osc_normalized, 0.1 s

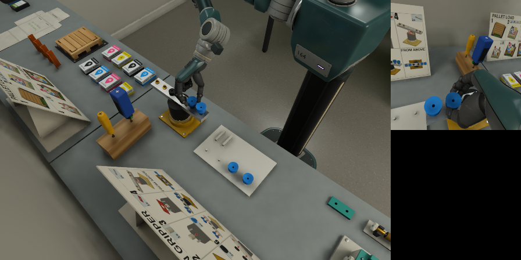R 470 -138 163, 17 41 -89, 92 -39 0, 25, tips 16 25 124, 24 66 125, 5 65 124, -10 43 56, -22 41 51. Base. Camera 731 334 765, -28 -50 -82, -83 56 -6

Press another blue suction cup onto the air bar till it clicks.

[0.001, 0.000, 0.003, 0.000, 0.000, 0.000, 0.47, 0.000, -0.029, 0.006, 0.003, 0.017, 0.004, 0.000, 0.017, 0.004, 0.000, 0.000, 0.000, 0.000, 0.000, 0.000, 0.000, 0.000, 0.000]
